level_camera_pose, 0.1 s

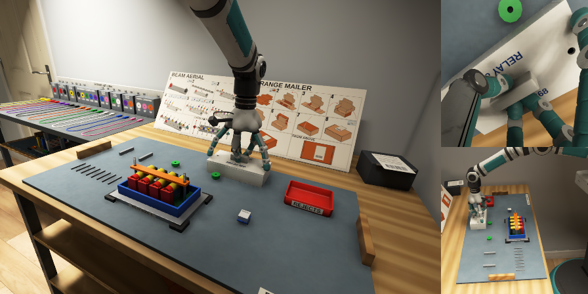R 75 270 590, 0 100 0, 44 0 90, 14, tips 0 -17 147, 89 -29 145, 8 12 146, -8 12 147, -89 -29 145. Base. Camera 338, 2 38 92, 100 -5 0
R519568398500600500544500590014t500500500i500500500m500500500r500500500l500500500 B500500500

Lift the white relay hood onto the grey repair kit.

R519568397500600500544500590015t500500499m501500500r499500500
